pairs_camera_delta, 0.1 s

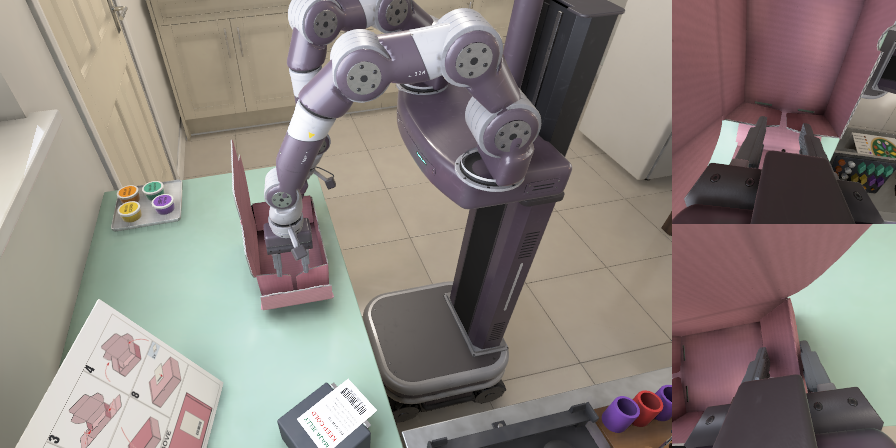R -149 -35 1180, -44 76 48, -20 -61 77, 45. L -98 96 1003, 2 73 68, 98 -14 12, 48. Base. Camera 833, -3 -73 -68

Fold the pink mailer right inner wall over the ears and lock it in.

R: position x=-8 y=+17 z=+10 rotation rx=+2.6 ry=-4.3 rz=+5.2 grip=+1 | L: position x=+3 y=+5 z=+4 rotation rx=+0.1 ry=+0.4 rz=-0.4 grip=+1 | base forward=+0 left=+0 turn_left=+0.0
